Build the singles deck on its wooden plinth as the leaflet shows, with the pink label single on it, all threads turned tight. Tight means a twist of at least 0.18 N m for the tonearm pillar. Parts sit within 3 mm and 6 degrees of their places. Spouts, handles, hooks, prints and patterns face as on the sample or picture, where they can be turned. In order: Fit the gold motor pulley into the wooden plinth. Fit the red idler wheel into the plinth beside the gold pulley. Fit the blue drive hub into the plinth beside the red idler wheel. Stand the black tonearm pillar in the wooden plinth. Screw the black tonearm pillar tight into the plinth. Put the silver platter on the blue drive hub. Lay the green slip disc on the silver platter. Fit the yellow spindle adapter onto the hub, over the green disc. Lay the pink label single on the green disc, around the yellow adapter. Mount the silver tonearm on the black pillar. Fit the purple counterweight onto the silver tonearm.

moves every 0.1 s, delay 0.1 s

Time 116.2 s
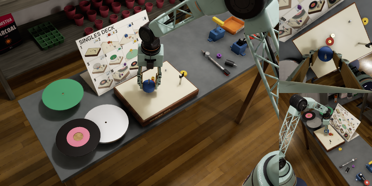C550 R514772493500600500600500496064e582609437

R500512500
R500512500
R500512501
R500511500
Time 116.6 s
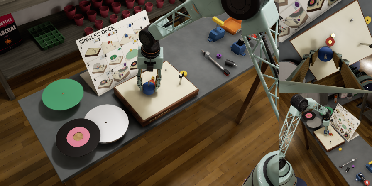C550 R514777493500600500600500496064e580611438

R500508500
R500504500
hold
R500501500
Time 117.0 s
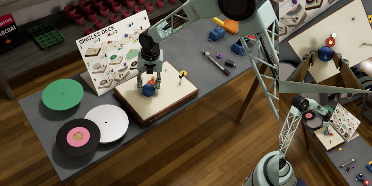C550 R514780493500600500600500496064e578612440

hold
hold
R500501500500500500514
hold
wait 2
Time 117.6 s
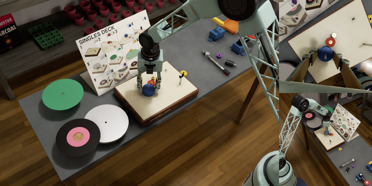C550 R514780493500600500600500496072e578612440

hold
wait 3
R500492500
R500483502501500501500
R502470508504498503500
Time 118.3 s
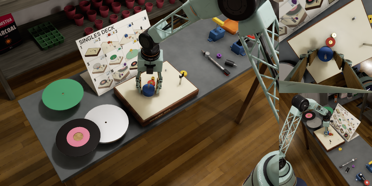C550 R514780493500600500600500496079e579612440

R506464517508496505471
R517469528511493505500
R527481535513490504500
R532494536513488503500
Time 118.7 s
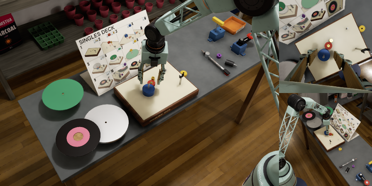C550 R518766500494599510600506502079e588604434

R535498531514486501500
R537502528514485500500
R539505527513485500500
R543506527512485501500
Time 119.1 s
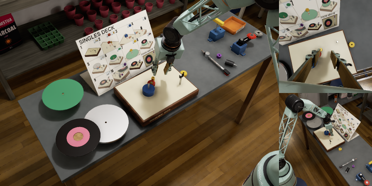C550 R532765513488596525597507523050e599598433

R545506527511484501500
R546506525510485501500
R546508525509486502500
R547508524509486503500
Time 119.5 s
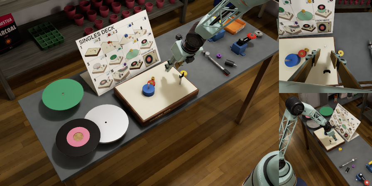C550 R550768523478591536589503545049e610595437

R549506525508486503500
R548504526507487503500
R546505523506489504500
R544507521505490505500
